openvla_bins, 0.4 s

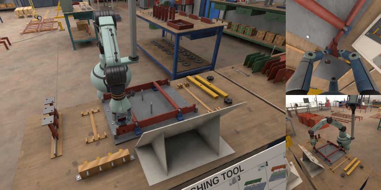R -98 128 800, 3 81 59, 38 53 -75, 3, tips 0 -13 145, 6 5 142, -6 5 142. Base. Camera 676, -4 -81 -58

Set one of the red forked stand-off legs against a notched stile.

128 129 128 128 128 128 26 128 101 142 138 145 134 118 145 134 128 128 128
